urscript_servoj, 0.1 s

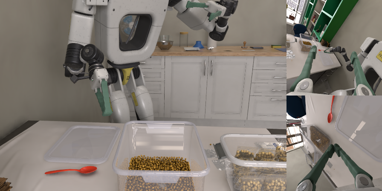R joints 5 8 29 125 -57 -68 -41, 453 -451 145, 62 -15 -77, -76 11 -64, 0. L joints 43 49 -15 133 -46 18 -83, 415 96 511, 12 -99 -7, -90 -14 42, 124. Torso joints 542. Camera 1242 -904 482, -75 59 -29, 62 78 -1
servoj([0.0957, 0.1390, 0.5099, 2.1830, -1.0031, -1.1782, -0.7237]) # right
rq_move(255) # right
servoj([0.7561, 0.8585, -0.2630, 2.3165, -0.8108, 0.3224, -1.4521]) # left
rq_move(0) # left
set_torso([0.542])

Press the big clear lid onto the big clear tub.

servoj([0.0616, 0.1352, 0.5118, 2.1892, -0.9675, -1.1630, -0.7443]) # right
servoj([0.7552, 0.8589, -0.2623, 2.3191, -0.8102, 0.3212, -1.4510]) # left
